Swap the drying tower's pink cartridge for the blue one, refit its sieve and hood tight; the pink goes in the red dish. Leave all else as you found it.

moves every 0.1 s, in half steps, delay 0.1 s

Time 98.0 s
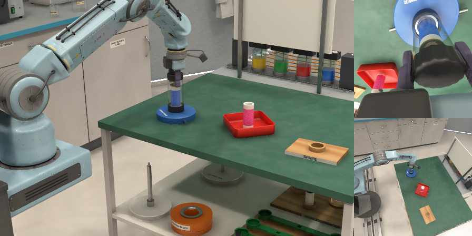C522 R496665726500600500472500596053e465579660

R482500501501586498500
R479500504501600498500
R479500508501604498500
R482500512501606498500
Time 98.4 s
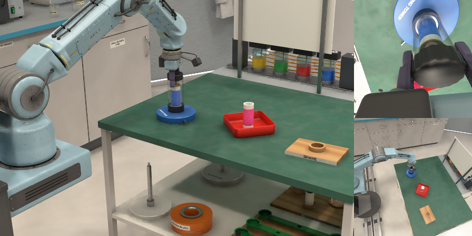C522 R492665726499600500534500594053e461576662

R483500514501608498500
R487500516501606498500
R490500519501612498500e459504535
R495500522501612498500
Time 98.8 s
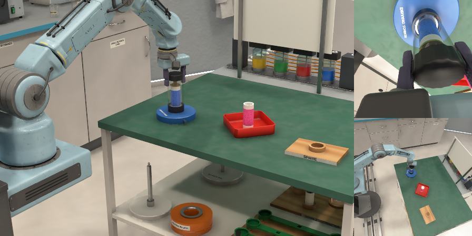C522 R488665730499600500592501540053e454575667

R500500522501614498500
R504500521500618500500
R509500519500616500500
R513500516498616499500
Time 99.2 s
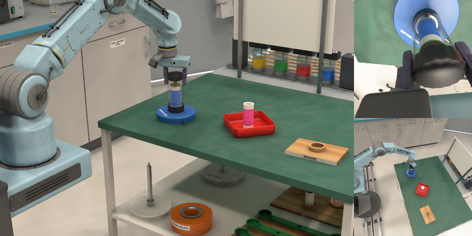C522 R489666736499600500591501458053e447578674

R516500513498616499500
R518500508500616500500
R520500504500616500500
R522500500498616499500
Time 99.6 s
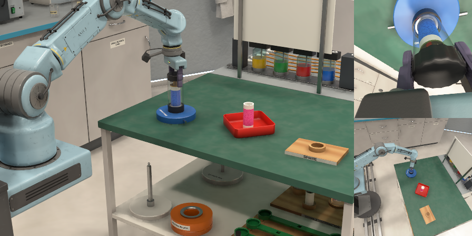C522 R493666739500600501529501404053e444585680

R521500496500618500500
R519500491500614500500
R517500486500614500500
R514500482500616500500
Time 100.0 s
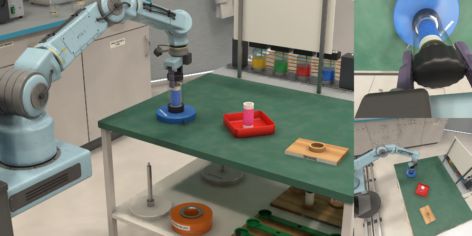C522 R499666738500600500447500416053e444590682

R510500481500616500500
R505500478500612500500
R501500477500614500500
R497500477500616500500
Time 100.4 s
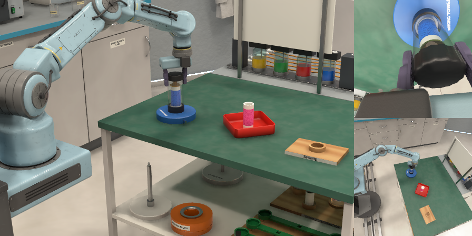C522 R502666733500600500401500484053e441591684

R492500477500614500500
R488500482500604500500
R487500486500590500500
R487500490500578500500e469510517
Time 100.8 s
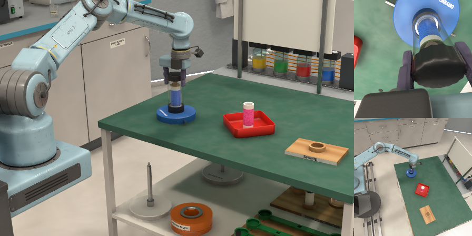C522 R500666728500600500420500560053e435590687

R490500493500562500500
R491500496500554500500
R491500496500550500500
R492500499500542500500
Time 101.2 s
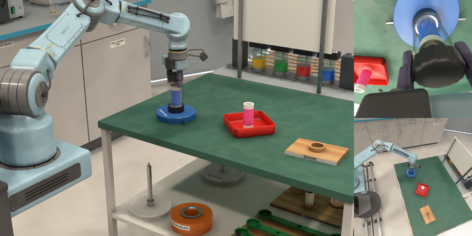C522 R498666726500600500454500589053e429592689

R496500500500530500500
R496500498500522500500
hold
hold
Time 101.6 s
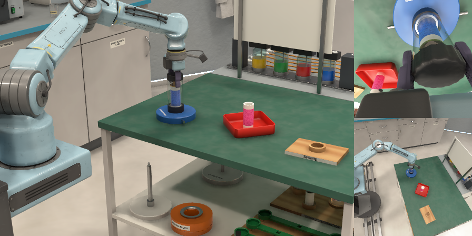C522 R497666726500600500469500595053e426593690

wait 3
R502500496
hold
hold
R501500498500508500518
hold
hold
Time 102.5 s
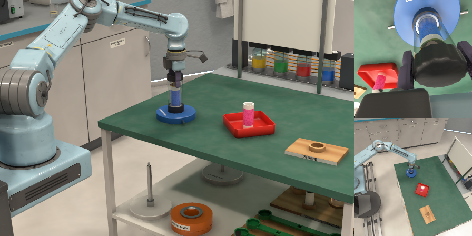C522 R497666726500600500471500596062e426593690

R498500499
R499500497
R502500496
R502494494
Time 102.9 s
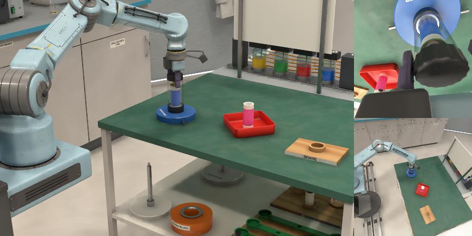C522 R497666725500600500472500596072e426593690

R503480493
R501464492
R501450494502498501500
R502444496505496498500
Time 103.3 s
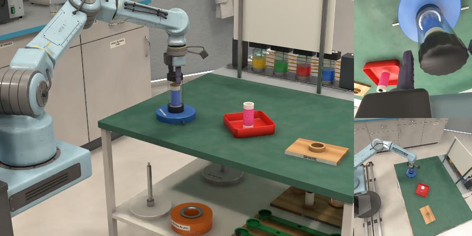C522 R497660724500600500472500596072e426590689

R502442496509492493500
R501448498513488490500
R501452498517484486500
R501456498519484482500
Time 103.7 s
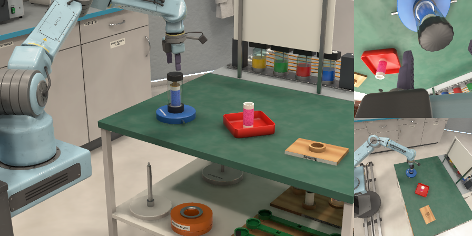C522 R497648723506599508465494594072e423580686

R499454497519482482500
R501456498519482482500
R503460499518484484500
R500468500514488487500
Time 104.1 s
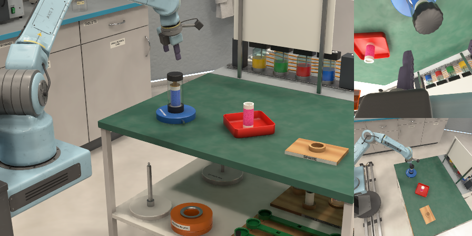C522 R497639723517596524452487587072e417569682

R500480500508492491500
R500490500505496493500
R500496500
hold
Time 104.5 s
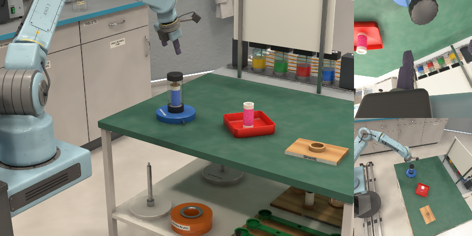C522 R497635722522593530447485583072e414564678

hold
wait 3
R501500503
hold
hold
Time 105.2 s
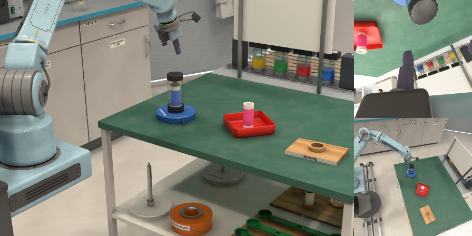C522 R498635723522593530447485583072e414563678

hold
hold
hold
hold
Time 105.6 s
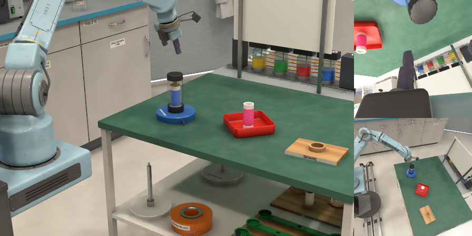C522 R498635723522593530447485583072e414564678

hold
hold
hold
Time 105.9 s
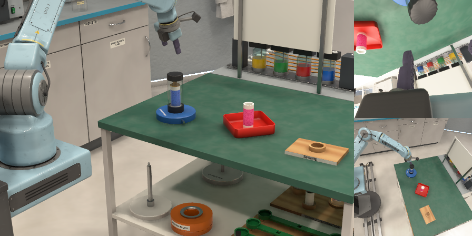C522 R498635723522593530447485583072e414564678

hold
hold
hold
hold
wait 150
done
